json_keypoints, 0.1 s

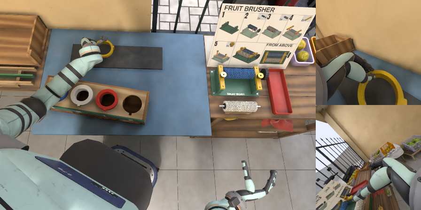R 337 -416 253, 98 19 -6, 19 -98 -5, 81, tips 13 -10 103, 18 89 104, 3 89 105. L 545 387 81, 60 -1 -80, -2 -100 0, 4, tips 13 -29 105, 18 -46 106, 3 -46 106. Base. Camera 162 -100 896, 30 10 -95, 48 -88 6
{"right": {"points": [219.7, -438.5, 260.0, 327.9, -366.5, 255.5, 346.7, -465.2, 250.6], "thumb": [12.6, -10.2, 103.3], "index": [17.8, 89.0, 104.3], "middle": [3.4, 89.5, 105.3]}, "left": {"points": [473.3, 388.0, 176.9, 544.8, 375.2, 80.6, 545.2, 399.0, 80.7], "thumb": [12.8, -29.5, 104.8], "index": [18.4, -45.6, 105.6], "middle": [3.0, -46.2, 106.0]}, "base": [0.0, 0.0, 0.000]}

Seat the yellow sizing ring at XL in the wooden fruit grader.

{"right": {"points": [219.8, -438.5, 259.9, 328.1, -366.4, 255.4, 346.8, -465.1, 250.6]}, "left": {"points": [472.3, 386.3, 179.9, 543.5, 373.3, 83.6, 544.4, 393.2, 83.7], "thumb": [13.9, -38.3, 102.2], "index": [17.7, -40.2, 103.6], "middle": [3.3, -42.9, 104.6]}}
